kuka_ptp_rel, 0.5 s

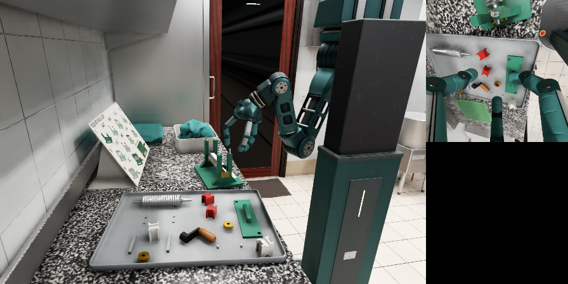R joints -110 18 141 -33 -111 -144, -2 374 1046, -14 29 -95, -59 -79 -15, 51, tips 0 -43 152, 25 15 153, -26 15 152. Torso joints 703. Base. Camera -817 617 1358, 93 -17 -33, -18 -98 1

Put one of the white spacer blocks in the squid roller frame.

PTP_REL {A1 0.31, A2 -0.05, A3 0.11, A4 0.29, A5 0.00, A6 -0.06}
GRIP(51.5)
SET_base({forward -153.7, left 0.0, turn_left -0.01})
